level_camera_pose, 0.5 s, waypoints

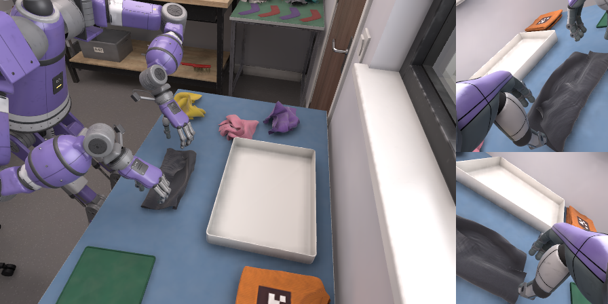R -201 680 537, -3 100 7, 97 4 -23, 53, tips 15 13 124, 21 81 125, 4 81 126, -13 81 122. L -162 681 763, -4 100 -5, -80 0 61, 58, tips 15 -10 125, 21 -83 125, 4 -83 126, -13 -84 121. Base. Camera 762, 2 69 72, 100 -3 0
R450670384497600507597504477053t500500500i500500500m500500500r500500500 L460670441496600495420500561058t500500500i500500500m500500500r500500500 B500500500

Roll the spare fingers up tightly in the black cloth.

R448670385501600506597501477055i500501500 L459670441497600494413500548060t500501500m500499500
